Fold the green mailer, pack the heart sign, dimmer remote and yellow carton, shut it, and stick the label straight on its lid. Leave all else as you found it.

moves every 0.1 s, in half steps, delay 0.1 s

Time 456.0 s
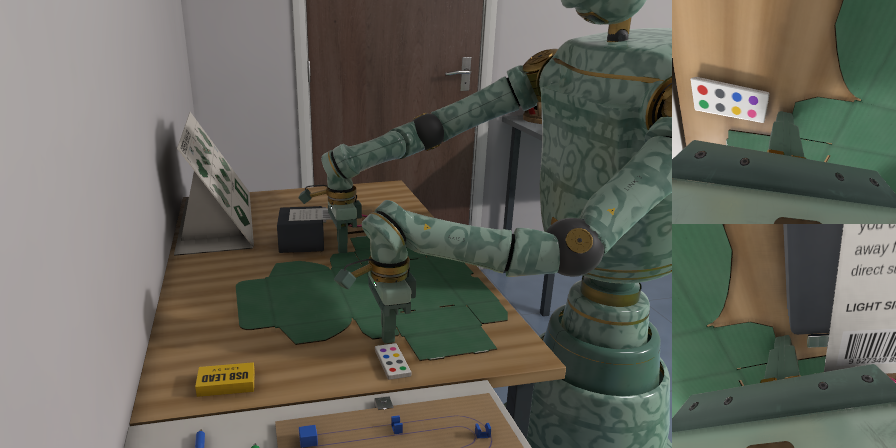C522 R501650565500600501479499598000e555588612 L519650472500600499482501598000e590599457

R502472490 L499474508
R504464487 L498464514
R505456479 L497456523
R505452469 L495452531
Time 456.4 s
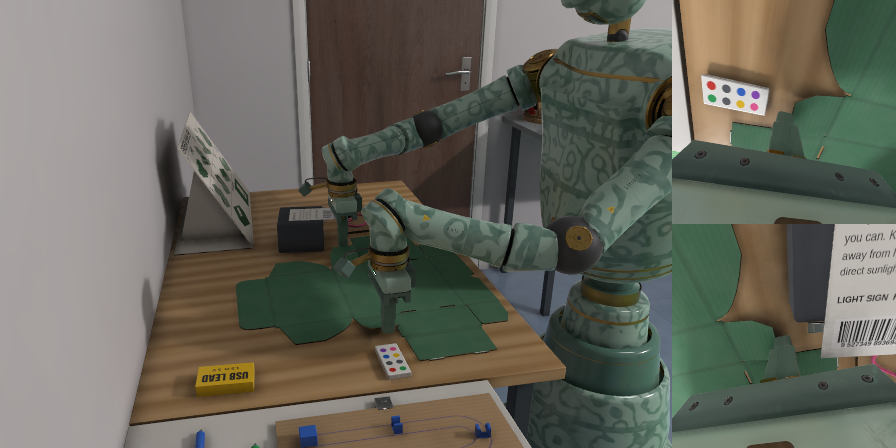C522 R501644564500600501479499598000e554586613 L519644473500600499482501598000e589598457

R509452456 L493454544
R511458444 L491458556
R514472433 L488472569
R515486427 L487488575
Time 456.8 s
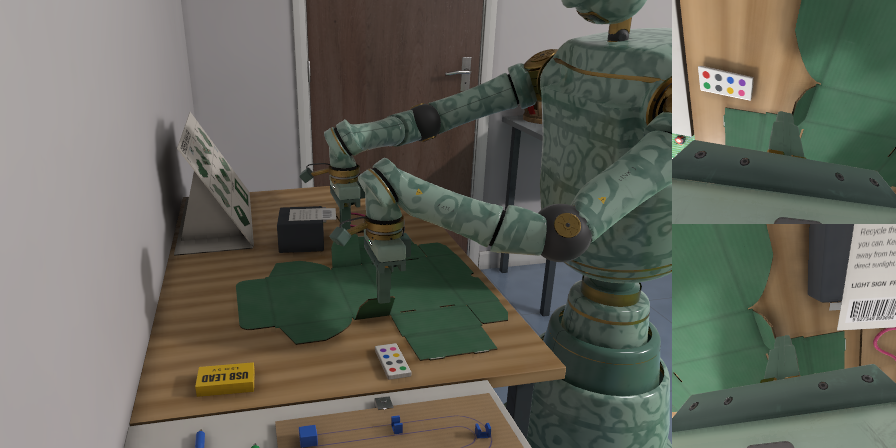C522 R503634554500600500479500598000e552582609 L517634482500600499482501598000e585594460

R513498427 L488504577
R514514431 L489520573
R513530441 L489532562
R509542454 L491542548
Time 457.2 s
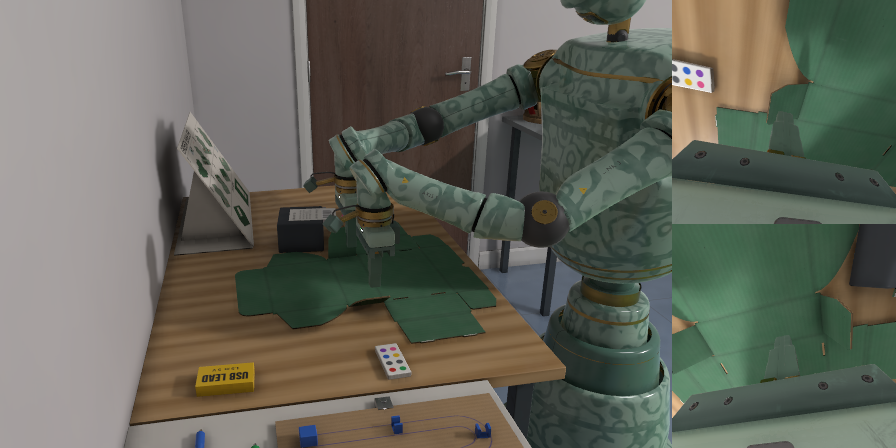C522 R506636539501600500479500598000e551581597 L514636498500600500482500598000e581592470

R505552477 L496550525
R501552496 L501552504
R501532504 L502532498
R501504504 L501504496
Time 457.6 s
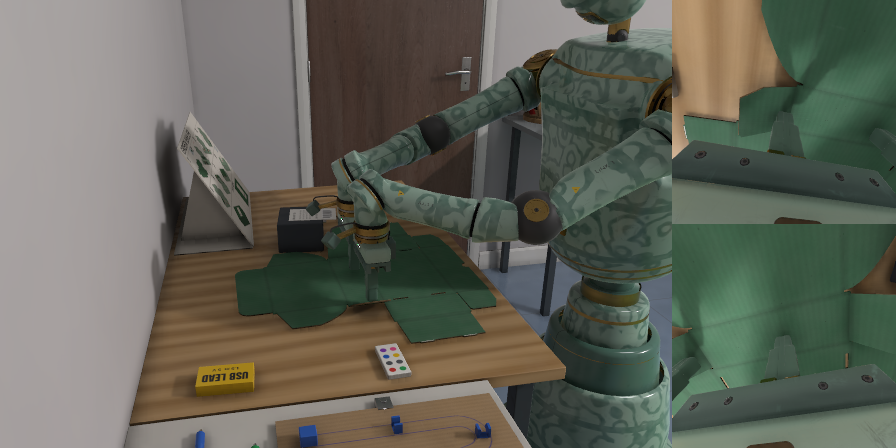C522 R507647535501600500479500598000e554585590 L514647502500600500482500598000e581593476

R499474516 L503474483
R495452531 L507452467
R491452546 L511450452
R491462556 L513462443
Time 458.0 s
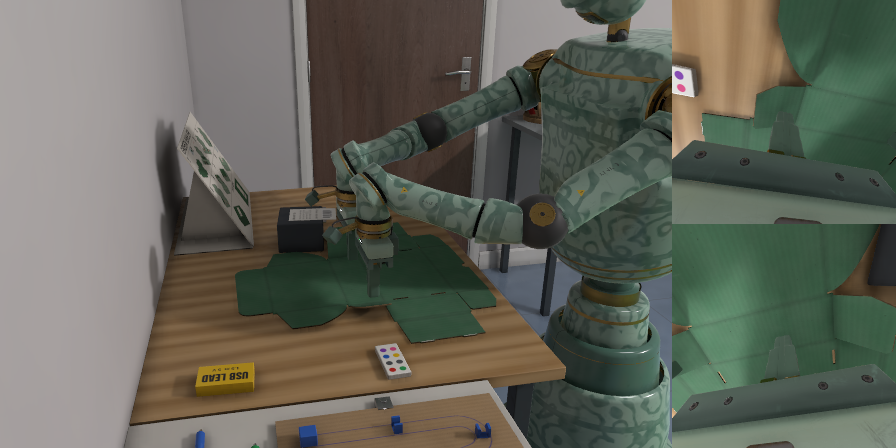C522 R506640540500600500479500598000e553584594 L514640497500600500482500598000e582594472

R490480566 L516482435
R493494572 L521496428
R505500582 L537500423
R516500589 L553500423
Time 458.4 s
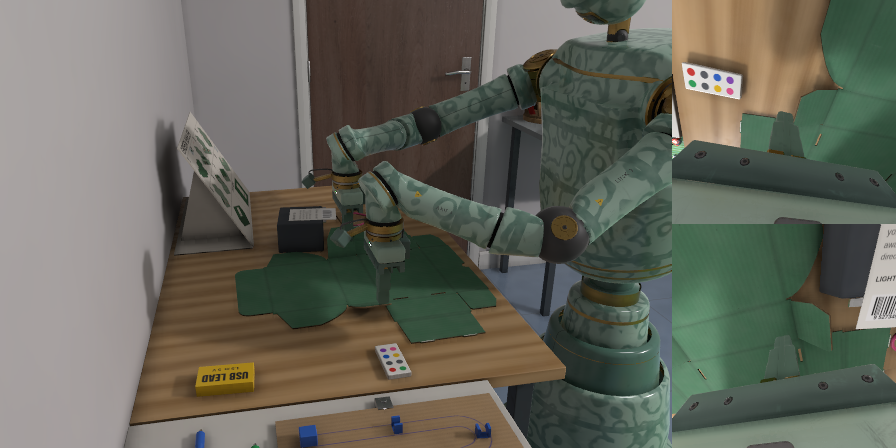C522 R504637555500600500479500598000e552583607 L519637482500600500482500598000e585595461

R532502586 L566504429
R543506582 L573506438
R547508582 L576508442
R549510579 L576510442e572516440
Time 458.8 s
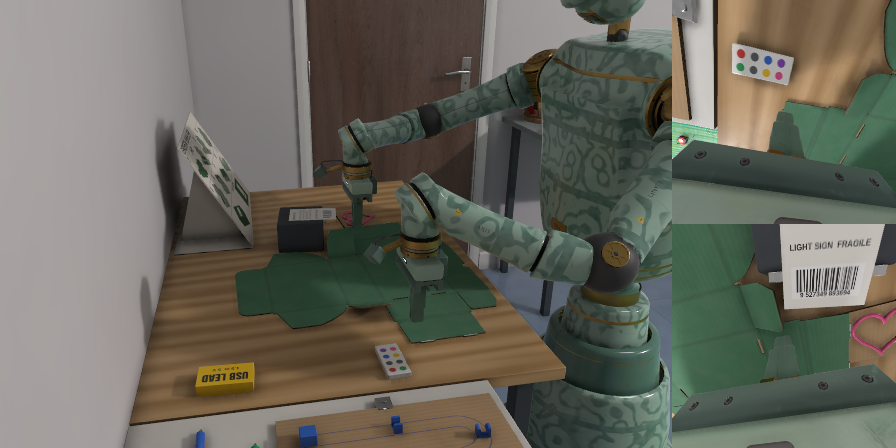C522 R511638574500600500479500598000e557585627 L533638467499600500482500598000e598600445

R554518571 L576518444e575516450
R554524558 L571524448e572514458
R536516535 L544516469
L515506490
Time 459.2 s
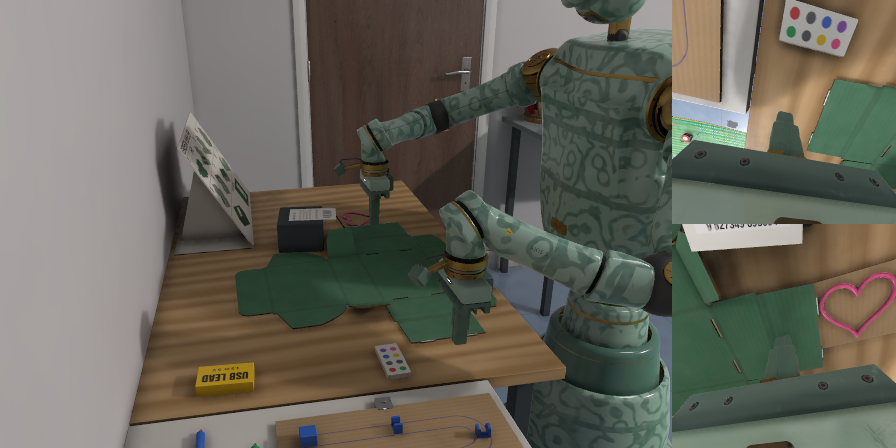C522 R522642588500600500479500598000e567585644 L549642455500600500482500598000e614603434

hold
hold
hold
hold
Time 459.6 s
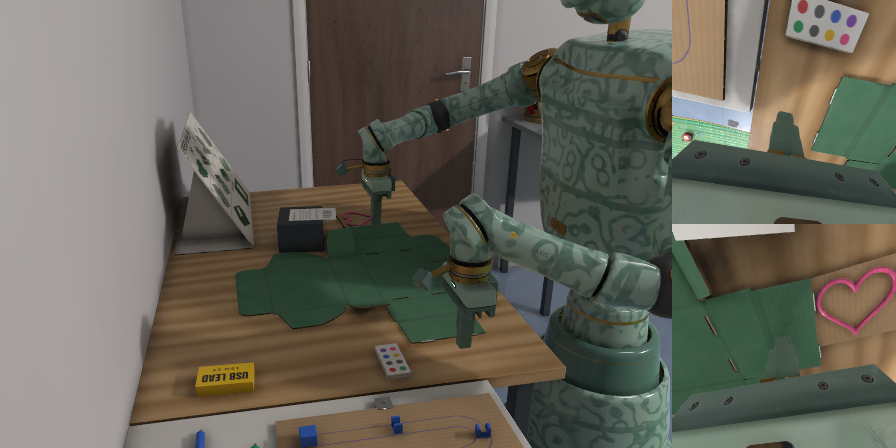C522 R522642589500600500479500598000e568585646 L549642455500600500482500598000e616604433

hold
R500500500 L498498541498500500540
L499496581498500500540
L499494595500500500540
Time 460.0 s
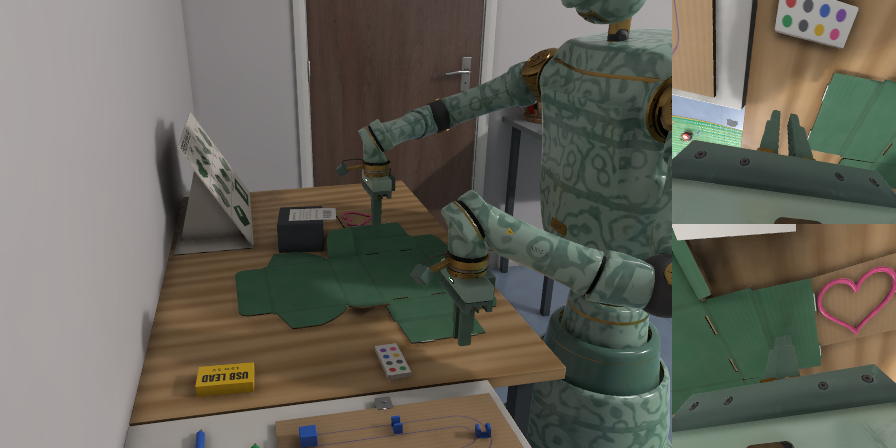C522 R522642589500600500479500598000e568586646 L549642461500600500482500598027e615604433

L498494593502500500540e467508536
L500496593502500500540e464510542
L500496593500500500530e462504540
L498494593e460500543
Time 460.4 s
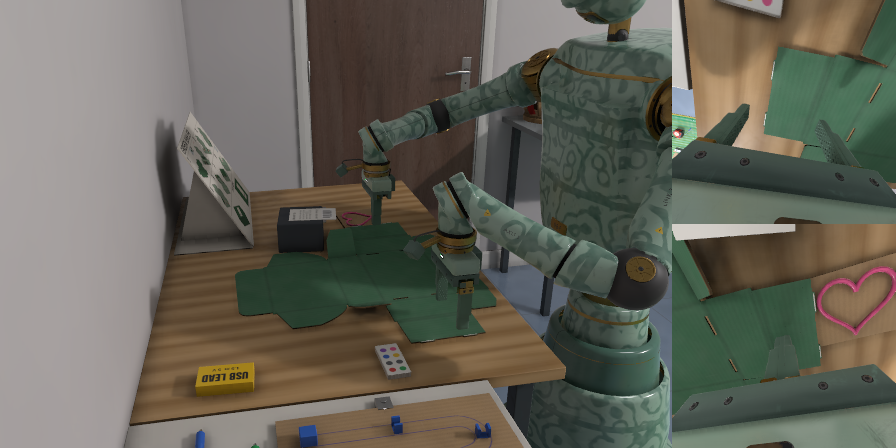C522 R522642589500600500479500598000e568586646 L549641482500600500482500598106e607605441

L498494593e463500548
L500500593e463494546
L500506591e462492544
L501516585
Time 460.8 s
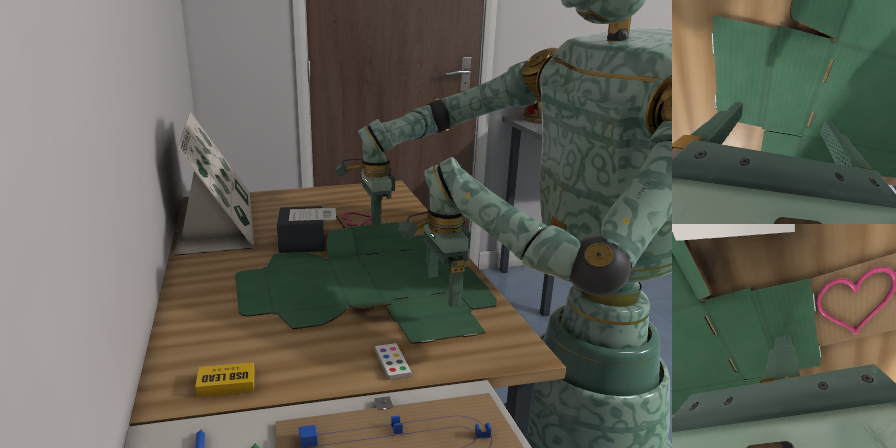C522 R522642589500600500479500598000e568585646 L548641502500600499482501598110e598604451

L502526575
L503530544
L502530514
L500528500
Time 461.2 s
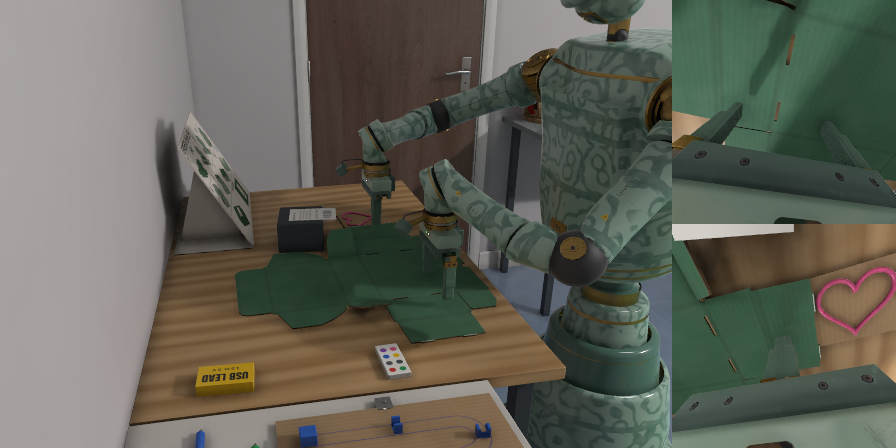C522 R522642589500600500479500598000e568586646 L548647515500600499482501598110e594606461

L502522500
L502510500
L501508496
L503508483
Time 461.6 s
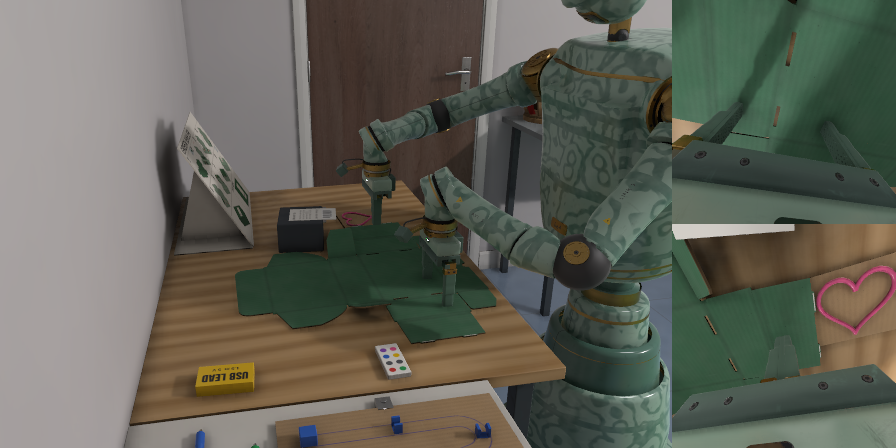C522 R523642589500600500479500598000e568586646 L548649515500600500482500598110e596608462

L507508467
L509508456e522508472
L509508456
L507508456
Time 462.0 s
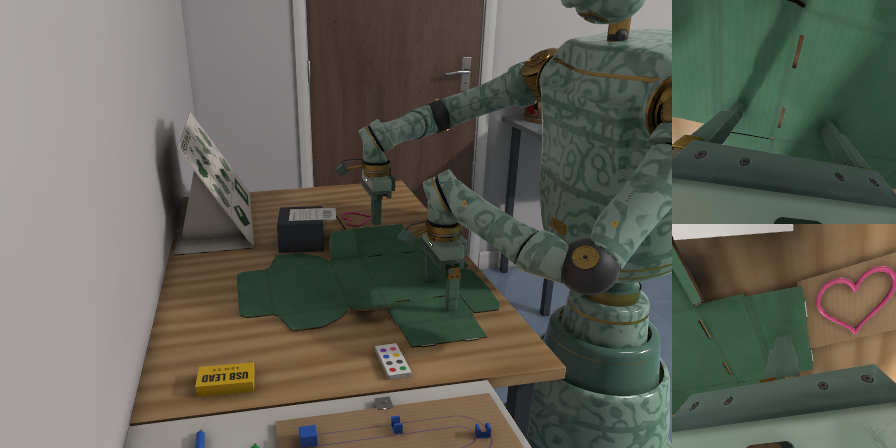C522 R523642589500600500479500598000e568586646 L549649509500600500482500598110e598608459

L506508459
L506508473
L504508485
hold
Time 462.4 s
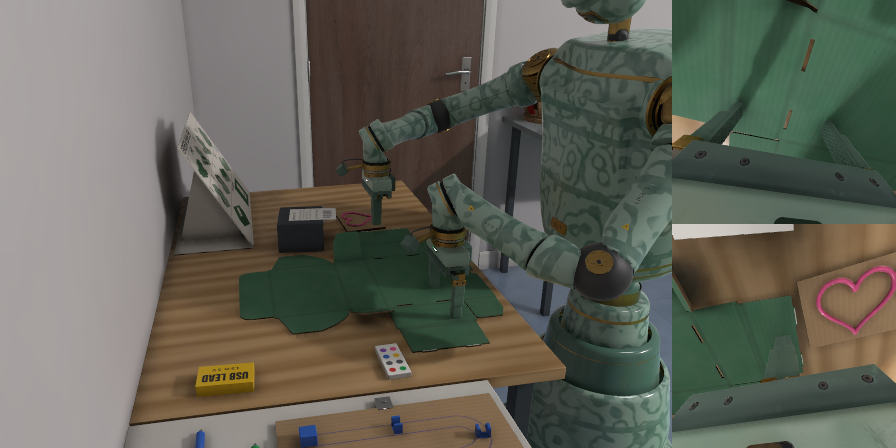C522 R523642589500600500479500598000e568586646 L550649503500600500482500598110e601608454

hold
L503508481500494500500
L503508467500488500500
L504508461500486500500
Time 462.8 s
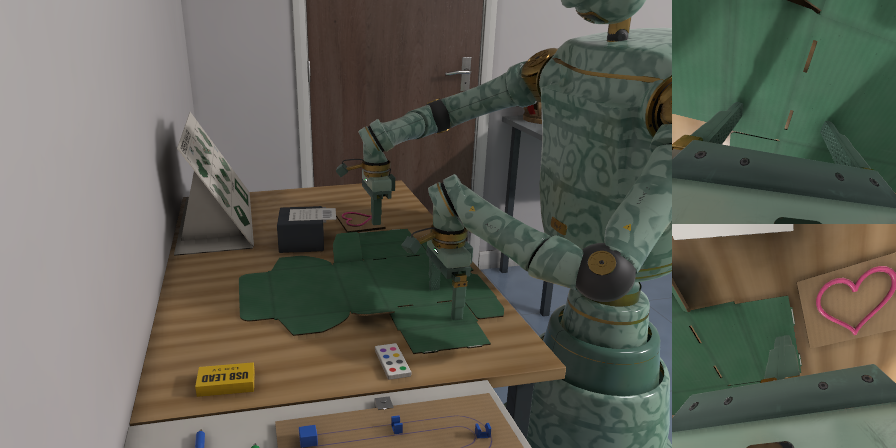C522 R522642589500600500479500598000e568586646 L550649501500600500479500598109e601608452

L504508461500488500500
L502508471500492500500
L501508482500494500500
hold
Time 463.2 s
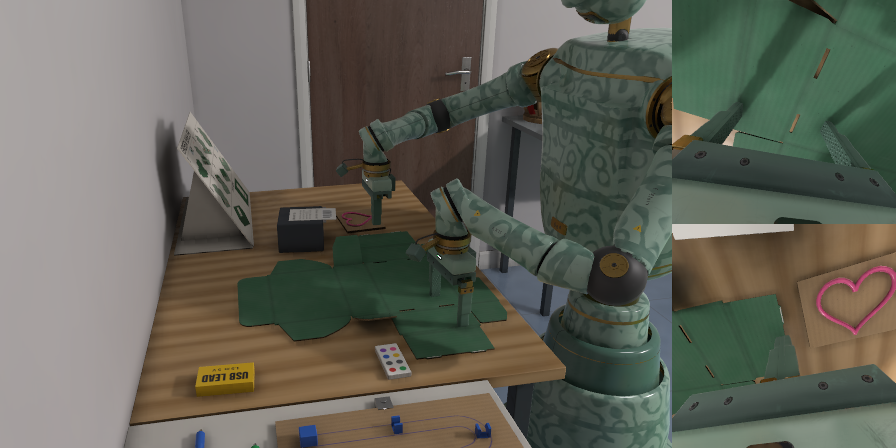C522 R523642589500600500479500598000e568586646 L551649496500600500472500596109e603607448

hold
hold
R473500468 L501510496
R445500436500502500500 L500510498
R438500425
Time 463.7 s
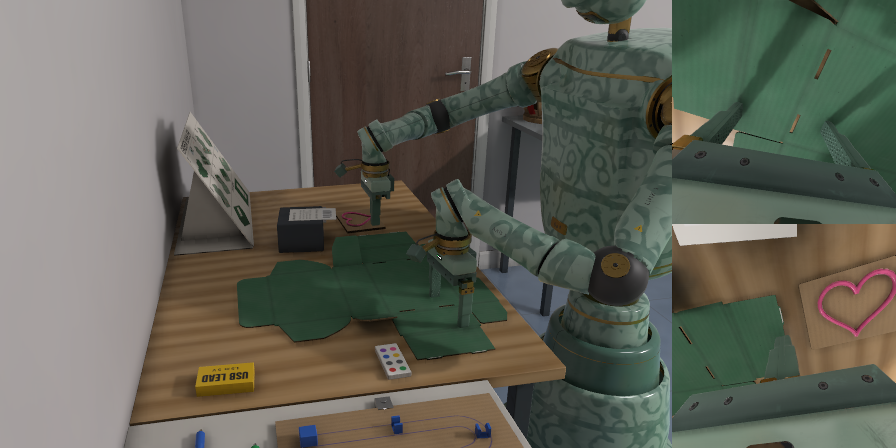C522 R520642586500600500479501598000e566586643 L551649495500600500472500596110e604607448

R436502427 L502512498
R437508433
R441512436500502502500
R465508455
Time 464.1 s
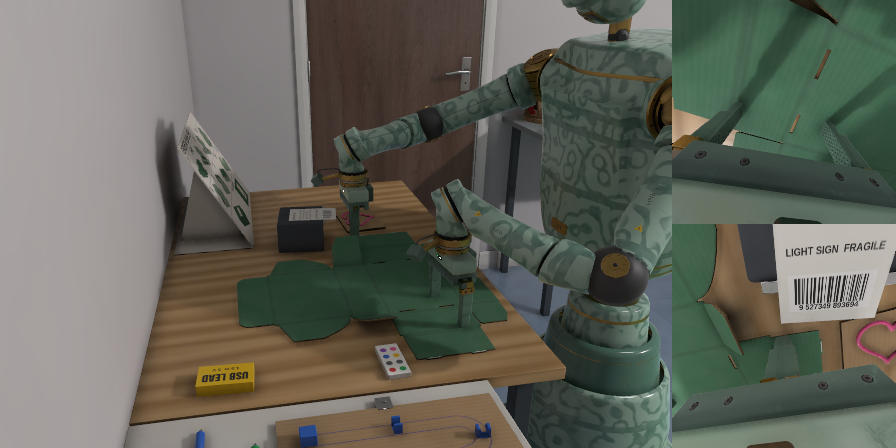C522 R507643571501600500480500598000e557587622 L551649495500600500472500596110e604607448

R489500471500500502500
R501482478
R504468473
R505464467
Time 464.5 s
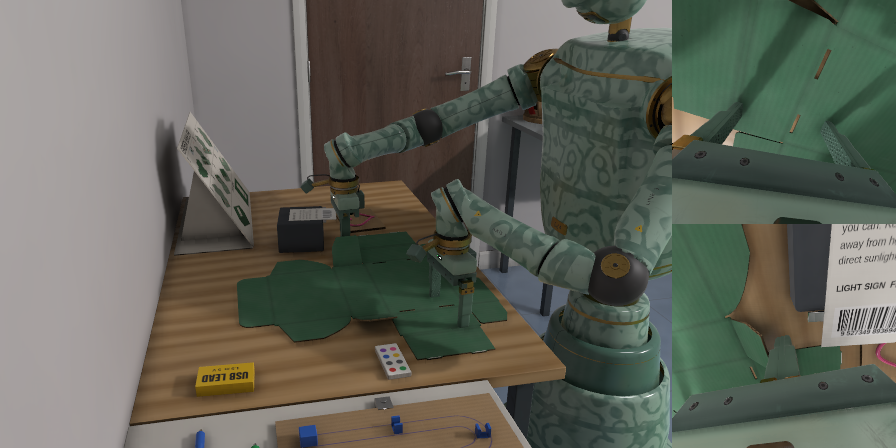C522 R503642563500600500481500598000e554586613 L551649495500600500472500596110e604607448

R506468461
R508480446
R512492431
R515510425
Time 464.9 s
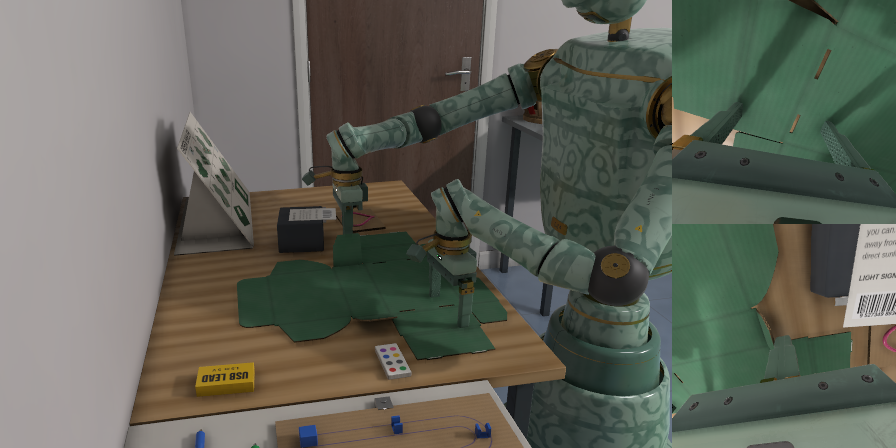C522 R504636554500600500481500598000e552582608 L551649495500600500472500596110e604607448

R513528427
R509550442
R506562459
R503542479
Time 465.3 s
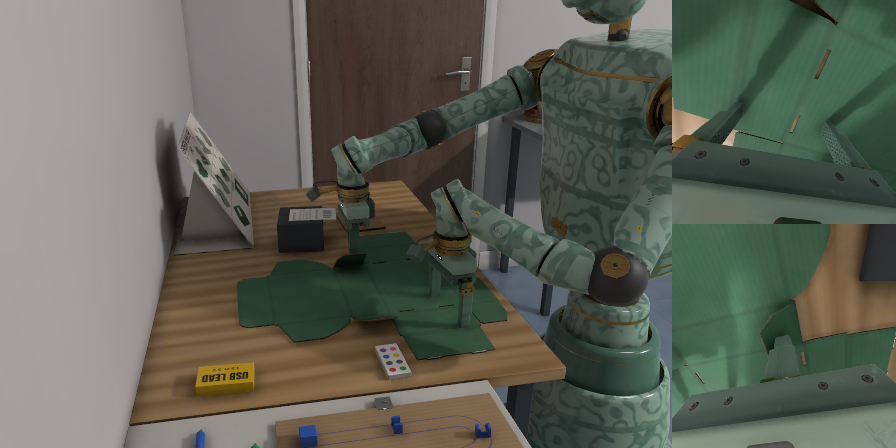C522 R507641539500600500481500598000e553584594 L551649495500600500472500596110e603607448

R500510498
R496472525
R490444550
R487450571
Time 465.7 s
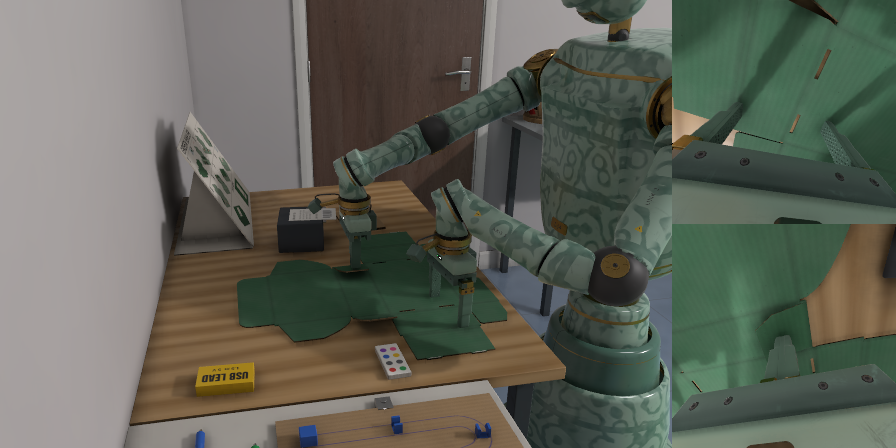C522 R507644538500600500481500598000e554585594 L551649495500600500472500596110e603607448

R487472585
R495488598
R510498602
R529504597
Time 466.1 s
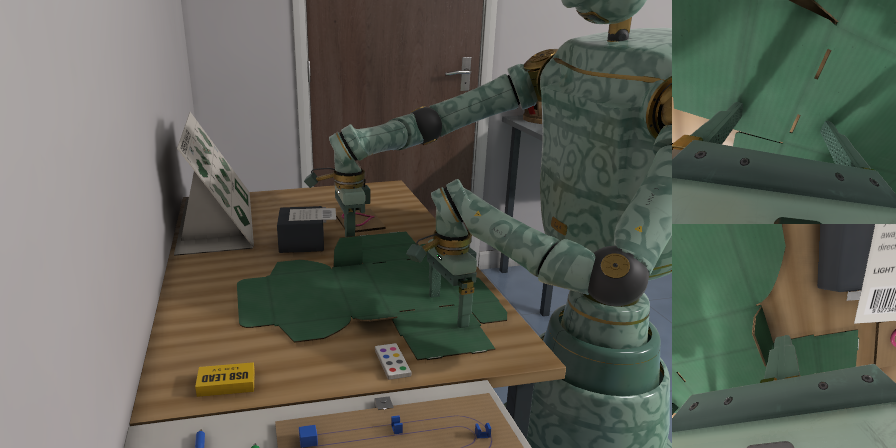C522 R505637556500600500481500598000e553584611 L551649495500600500472500596110e604607448

R543508593
R550510589
R552512589
R552520587
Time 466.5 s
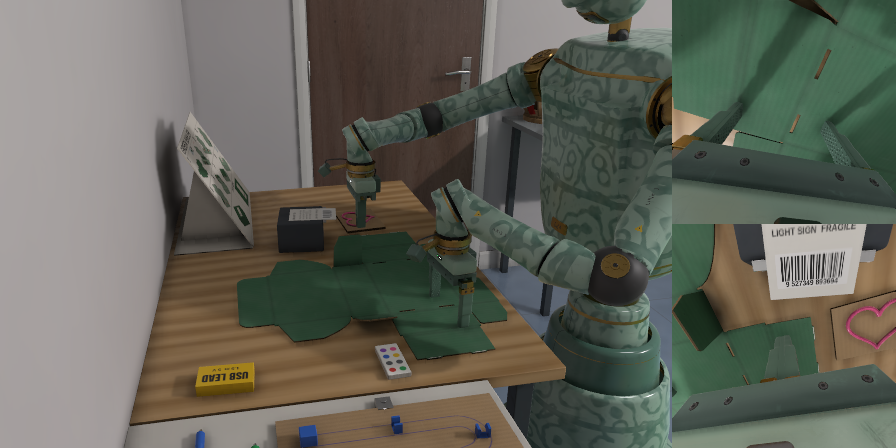C522 R514638577499600500481500598000e560585633 L551649495500600500472500596110e604607448

R549524579
R530516548
hold
hold
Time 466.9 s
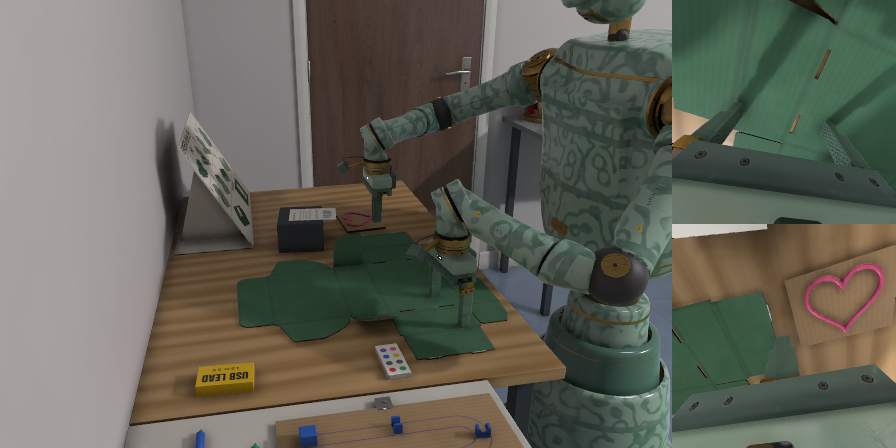C522 R523642593500600500481500598000e570585649 L551649495500600500472500596110e604607448

hold
hold
hold
R498502500
hold
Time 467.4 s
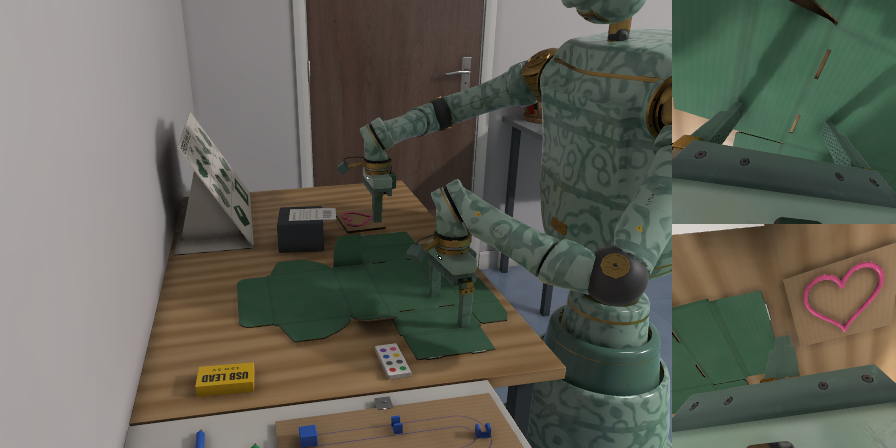C522 R523642593500600500481500598000e570585649 L551649495500600500472500596110e604607448

hold
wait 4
R500526498
R502550498
R503544495
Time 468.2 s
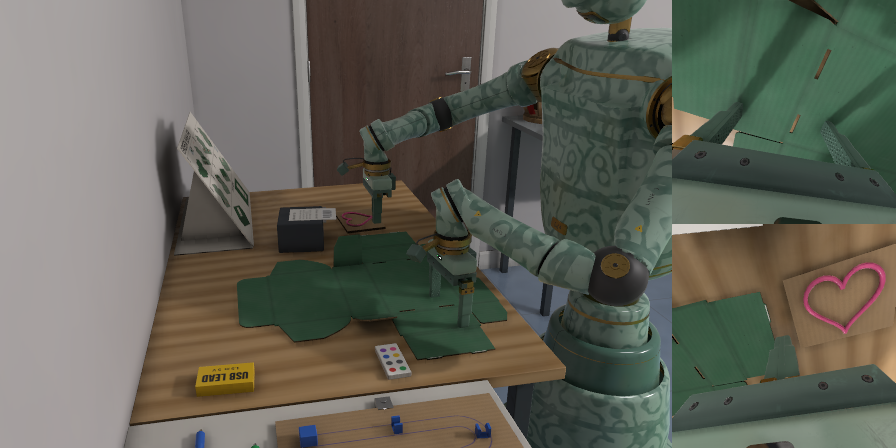C522 R523644593500600500481500598000e570586648 L551649495500600500472500596110e604607448

R501522494
R500508488
R501502484
R501494484
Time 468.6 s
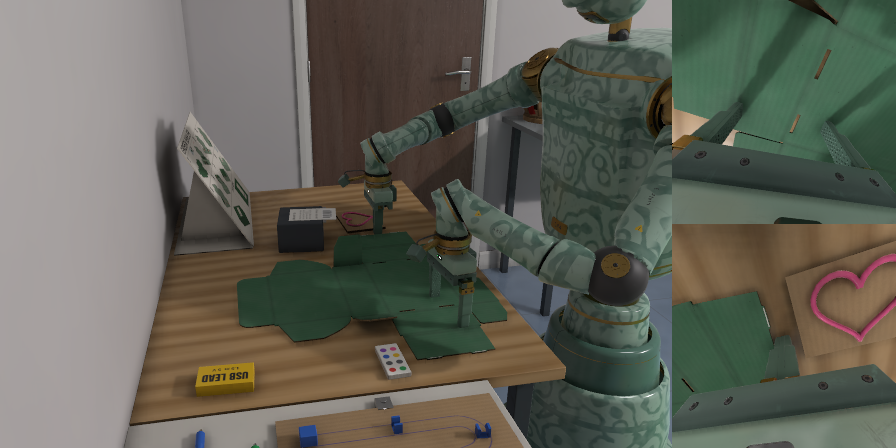C522 R524650592500600500481500598000e570589647 L551649495500600500472500596110e604607448

R500484490
R502472488
R503466483
R505460477
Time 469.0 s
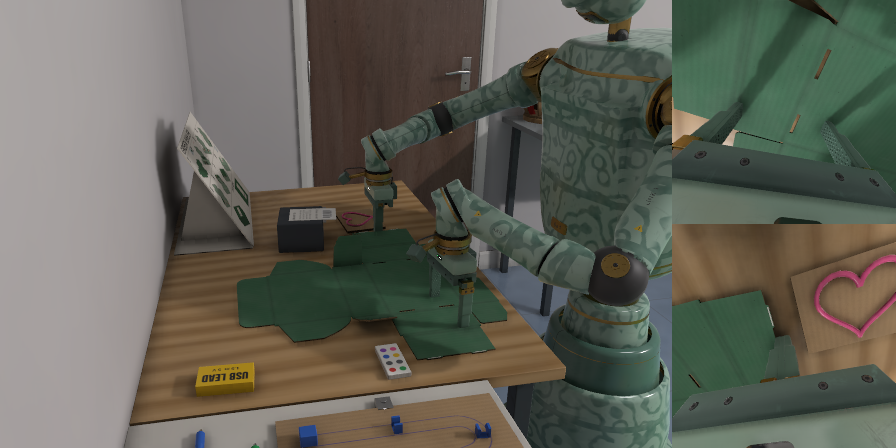C522 R524647591500600501481499598000e569587646 L550649495500600500471500596110e604607448

R506460471
R506462463
R509468454
R513480439
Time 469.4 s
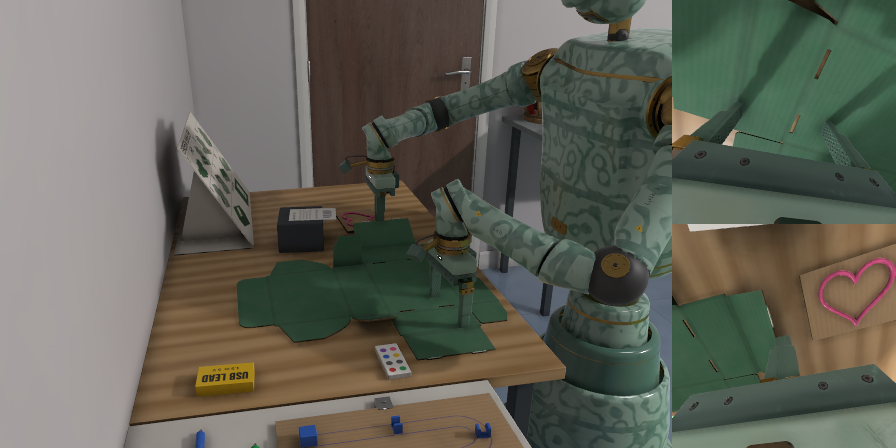C522 R525638586500600501481499598000e566584645 L550649495500600500471500596110e604607448

R515496427
R511506429e480518452
R509510440
R506508463
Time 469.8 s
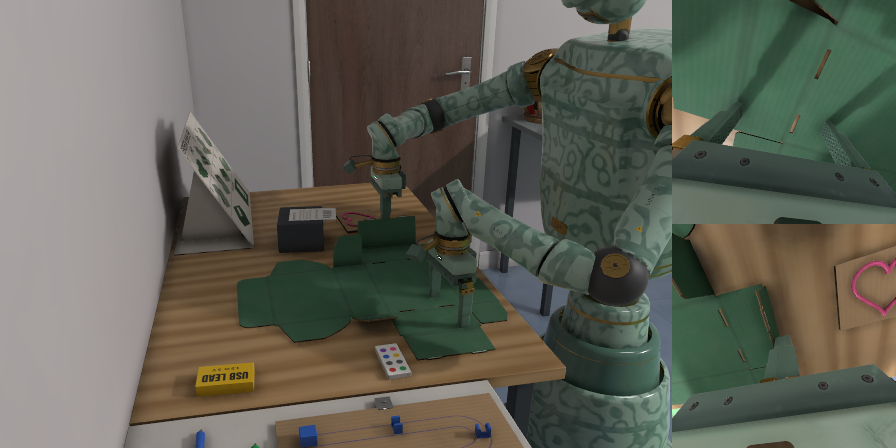C522 R527636573500600501481500598000e561584636 L550649495500600500471500596110e604607448

R501502492
R495496531
R488492565
R486500577
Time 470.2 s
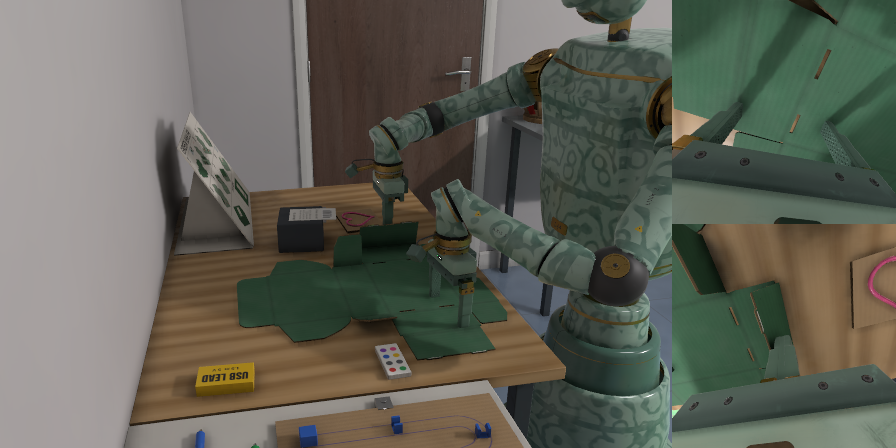C522 R528636571500600500481500598000e561585635 L550649495500600500471500596110e603607448

R488510577
R509514567
R535516555
R563512539
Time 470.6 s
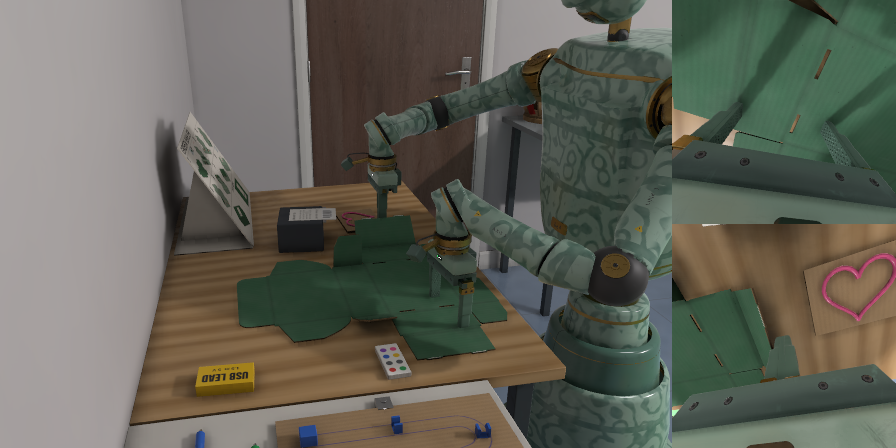C522 R527638587500600500481500598000e568583647 L550649495500600500471500596110e604607448

R582506518
R585504485
R576506454e501518492
R560512430
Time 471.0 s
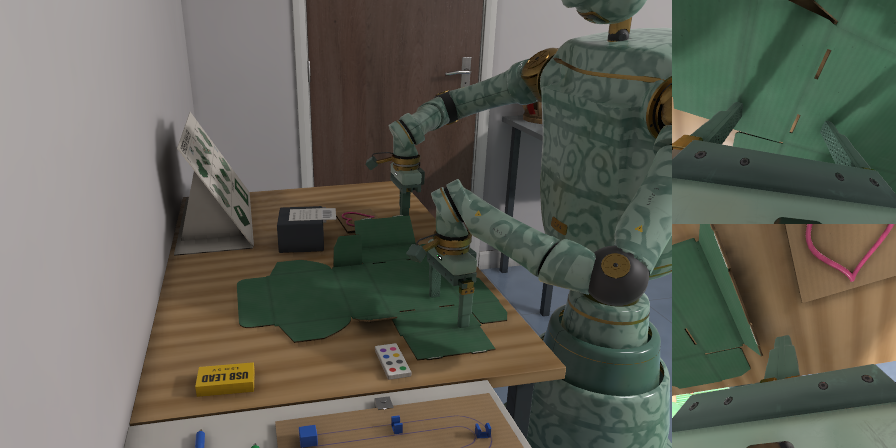C522 R543639591500600500481500598000e576582656 L550649495500600500471500596110e604607448

R543518426
R523512452
hold
hold
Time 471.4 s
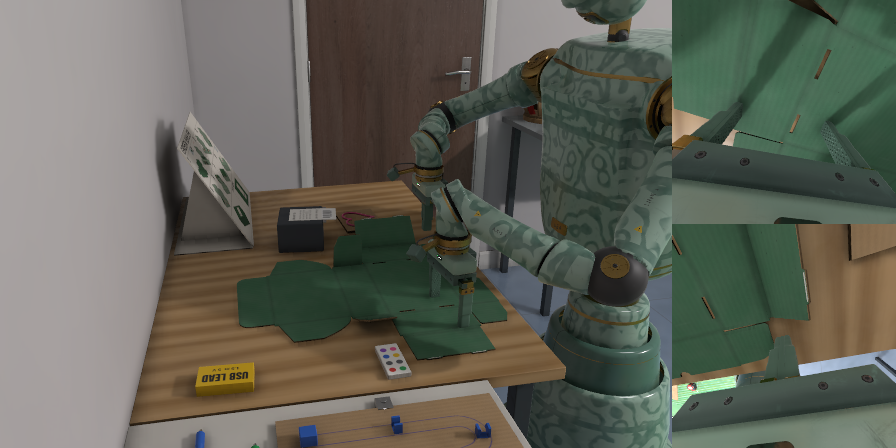C522 R553642578500600500481500598000e571588649 L550649495500600500471500596110e603607448

hold
hold
hold
hold
R498526498
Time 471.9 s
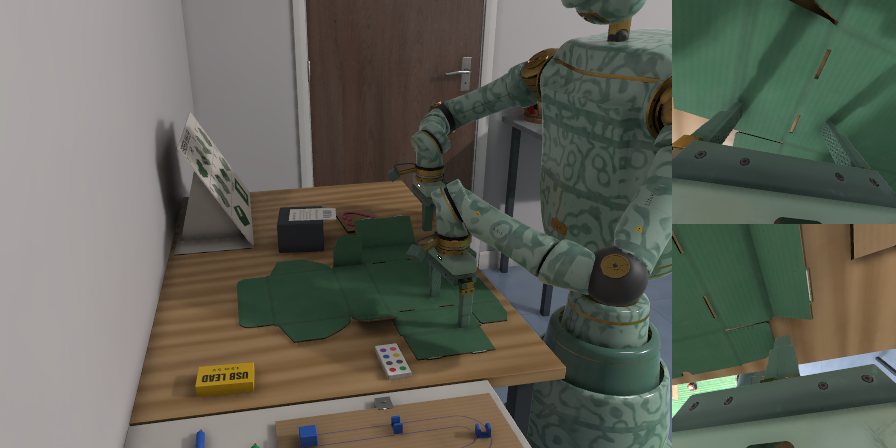C522 R553642578500600500481500598000e571588649 L550649495500600500471500596110e603607448

R497550496502498500500
R499542494
R500522490
R504510485
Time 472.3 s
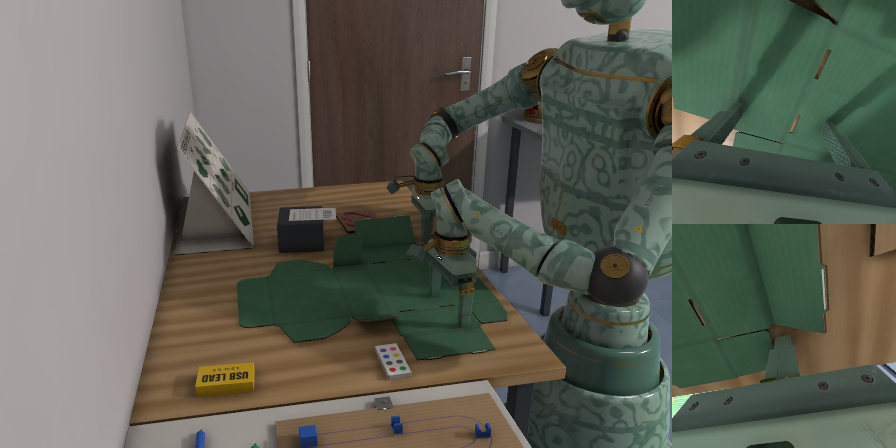C522 R553650577500600501480499598000e573592647 L550649495500600500471500596110e603607448

R503504481
R503498483
R500488490
R502472488
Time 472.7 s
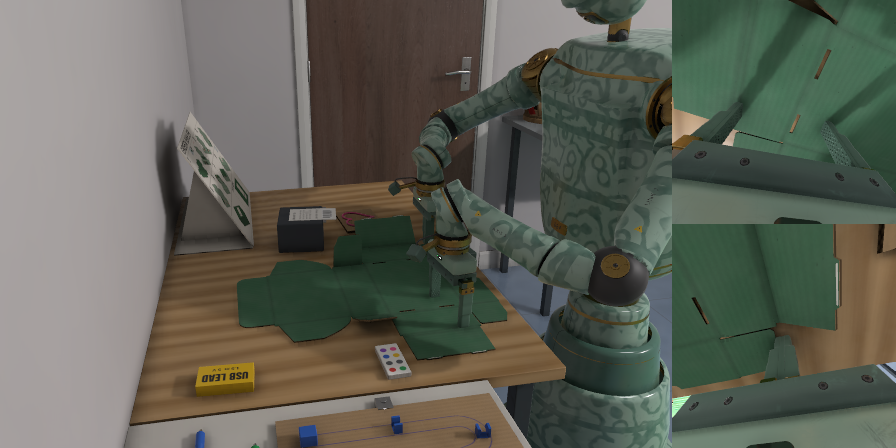C522 R553649576500600502480498598000e572593645 L550649495500600500471500596110e603607448

R501462482
R504458475
R505456469
R506460461496500499500
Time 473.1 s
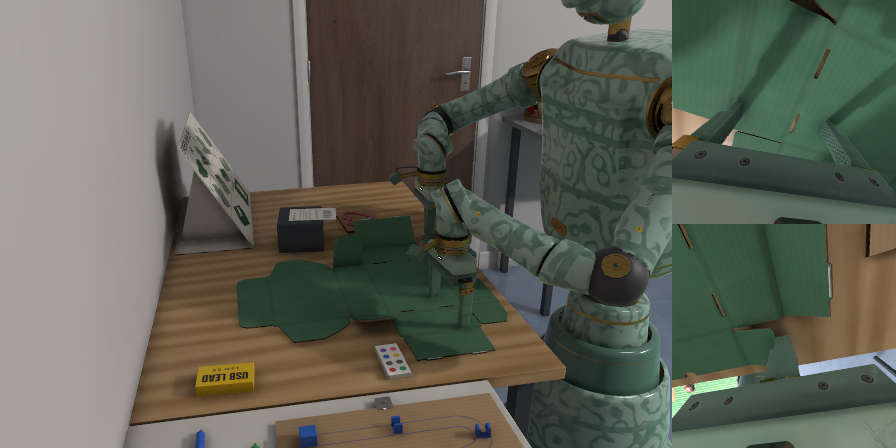C522 R554641573500600502480498598000e568589644 L550649495500600500471500596110e604607448

R509470452
R512484433e474508447
R514500421e473518429
R514514421e478520426
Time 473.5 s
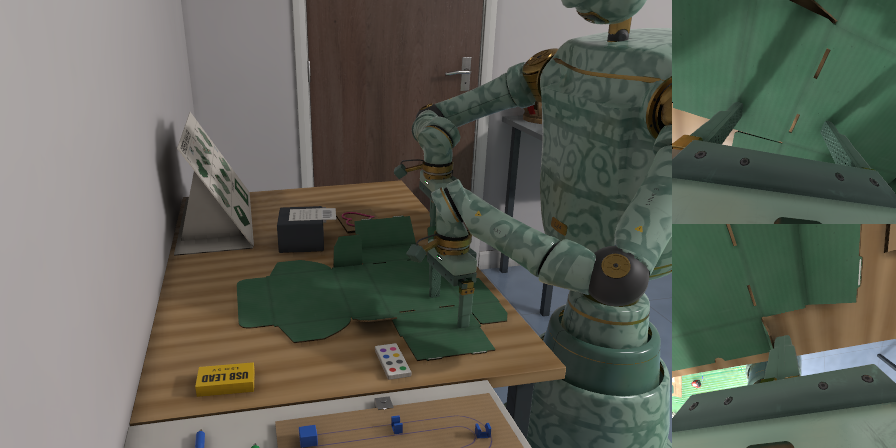C522 R556636562501600501480499598000e562587636 L550649495500600500471500596110e604607448

R513530427e489528431
R511550442e506542444
R508560458e518546461
R505540481
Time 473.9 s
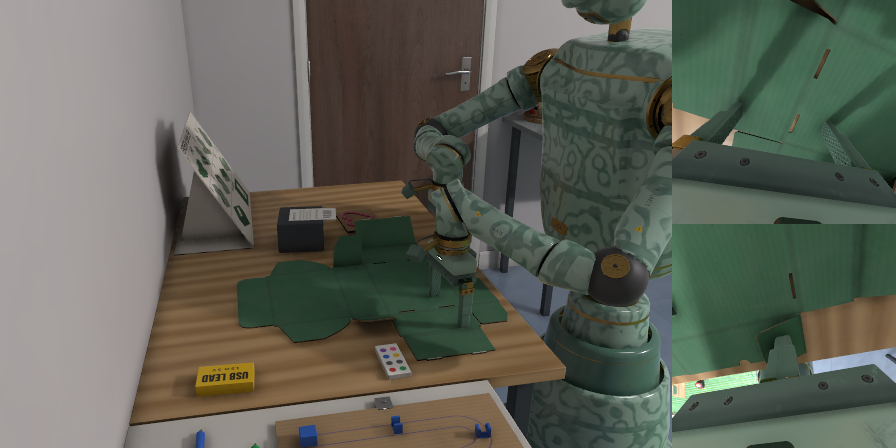C522 R559644547501600500481500598000e559593621 L550649495500600500471500596110e603607448

R500508500 L502508502500500500500
R494472523 L500496502500506500500e501504504
R489444546 L501480504500514500500
R488450569 L501464506500516500500
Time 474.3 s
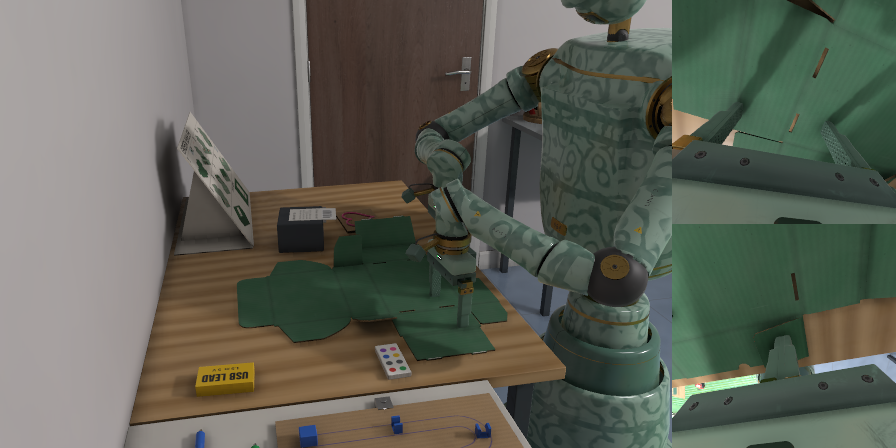C522 R558643549501600500480500598000e561595620 L550649495500600500475500597110e604607448

R484466577 L498462500500514500500
R464460556 L472462478500510500500
R445452521e490468514 L446462454
R438468477e479484471 L436464443
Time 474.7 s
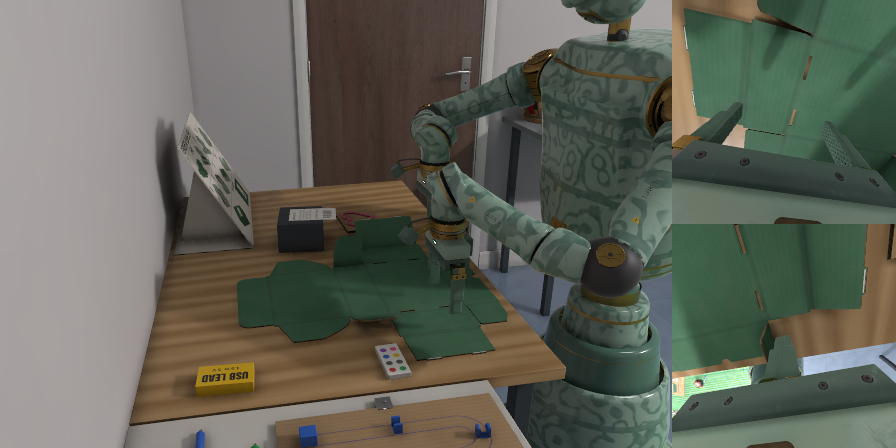C522 R552633562500600500480500598000e561586634 L546640493500600500484500599110e600603446

R447492446 L434470443
R468526438 L431482444e474484516
R484550448 L427496445
R495540470 L425506447
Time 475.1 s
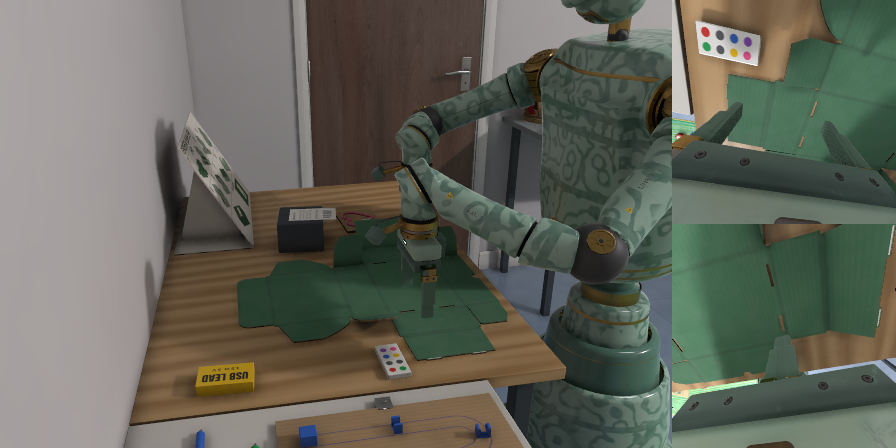C522 R542634551501600500480500598000e557586624 L531635480501600500484500599110e594597447

L429508450
L459504470
hold
L500500498
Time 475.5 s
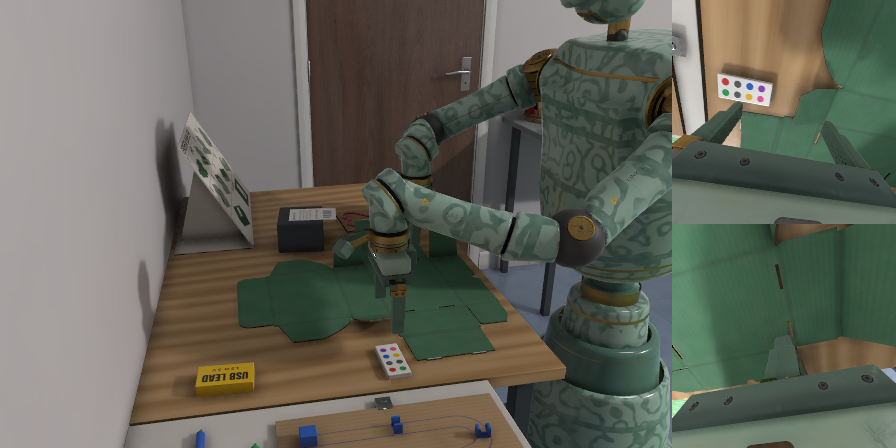C522 R542638549501600500480500598000e557589620 L519636472501600500484500599110e588593453

hold
hold
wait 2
R502498502
hold
